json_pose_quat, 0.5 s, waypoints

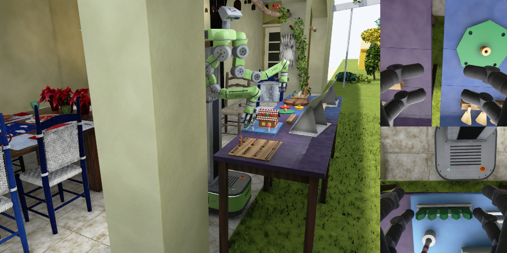R 247 -157 855, -27 -1 -96, -1 100 -1, 103, tips 18 -60 146, 18 59 147, -18 51 149, -18 -53 149. L 396 502 999, 0 0 -100, 0 100 0, 46, tips 18 31 131, 18 -31 131, -18 -30 131, -18 31 131. Base. Camera 890 -2220 1447, -46 84 -27, 88 47 -4
{"right": {"position": [0.247, -0.157, 0.855], "rotation": [0.136, 0.002, -0.991, 0.006], "gripper": 0.103, "thumb": [0.018, -0.060, 0.146], "index": [0.018, 0.059, 0.147], "middle": [-0.018, 0.051, 0.149], "ring": [-0.018, -0.053, 0.149]}, "left": {"position": [0.396, 0.502, 0.999], "rotation": [0.000, -0.002, 1.000, -0.002], "gripper": 0.046, "thumb": [0.018, 0.031, 0.131], "index": [0.018, -0.031, 0.131], "middle": [-0.018, -0.030, 0.131], "ring": [-0.018, 0.031, 0.131]}, "base": [0.000, 0.000, 0.000]}

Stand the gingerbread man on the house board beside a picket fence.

{"right": {"position": [0.247, -0.157, 0.882], "rotation": [0.132, 0.002, -0.991, 0.003], "gripper": 0.104, "index": [0.018, 0.060, 0.147], "middle": [-0.018, 0.060, 0.146], "ring": [-0.018, -0.060, 0.146]}, "left": {"position": [0.396, 0.501, 0.999], "rotation": [0.001, 0.002, 1.000, -0.002], "gripper": 0.047, "middle": [-0.018, -0.031, 0.131]}}
